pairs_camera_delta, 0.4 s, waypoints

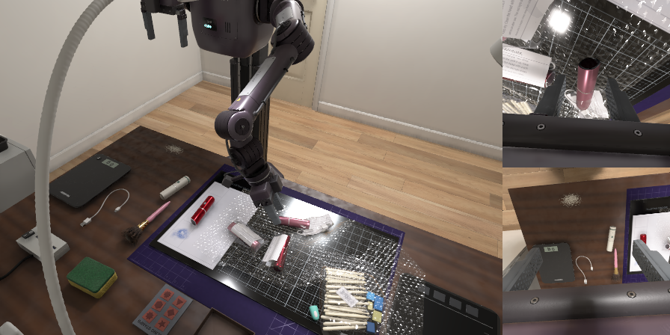R -238 -365 915, -1 77 64, 87 32 -38, 110. L 73 126 895, 41 80 45, 19 -55 81, 48. Camera 716, 1 -77 -63

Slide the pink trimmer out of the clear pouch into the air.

R: position x=+0 y=+0 z=+0 | L: position x=+0 y=+17 z=+13 rotation rx=-0.1 ry=-0.3 rz=+0.3 grip=-12
